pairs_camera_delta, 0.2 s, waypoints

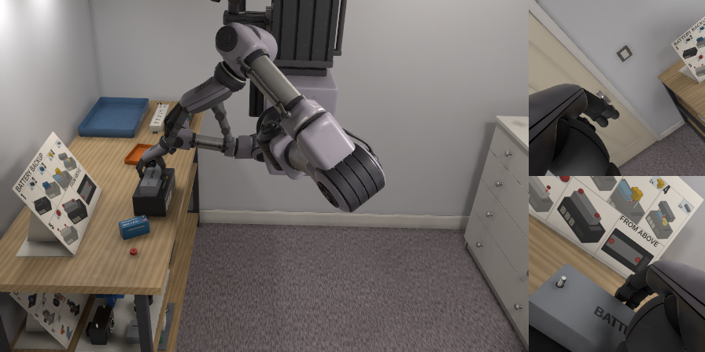R -425 3 1929, -4 87 49, -100 -4 -1, 57, tips 15 11 124, 24 83 126, 5 83 125, -11 40 66, -27 38 59. L -133 -82 1053, -4 87 50, 100 3 2, 96, tips 15 12 123, 26 -105 124, 5 -106 125, -16 -106 122, -40 -102 103. Base. Camera 1099, 4 -87 -50

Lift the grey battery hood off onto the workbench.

R: position x=+0 y=-1 z=+0 rotation rx=+0.6 ry=-0.1 rz=+0.2 grip=-19 thumb thumb_x=+2 thumb_y=+30 thumb_z=-5 index index_x=-1 index_y=-15 index_z=-2 middle middle_x=+0 middle_y=-15 middle_z=-4 ring ring_x=+0 ring_y=+0 ring_z=-4 little little_x=+0 little_y=+0 little_z=-3 | L: position x=+0 y=+0 z=+0 | base forward=+0 left=+0 turn_left=+0.0
